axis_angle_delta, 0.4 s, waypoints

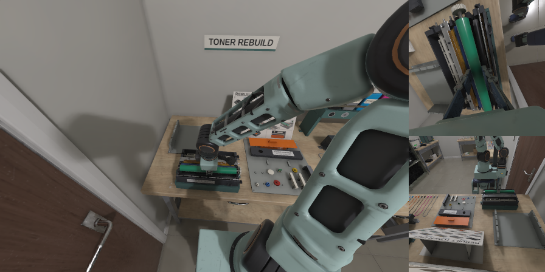R 348 145 1007, 26 -2 -97, -97 -1 -26, 29. Base. Camera 1 142 1561, 71 6 -70, 8 -100 0

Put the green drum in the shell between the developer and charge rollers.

position: 0.0 -0.2 -1.1; rotation: 1.00 0.02 0.01 2.0; gripper: 2.5
base: 0.0 0.0 0.0
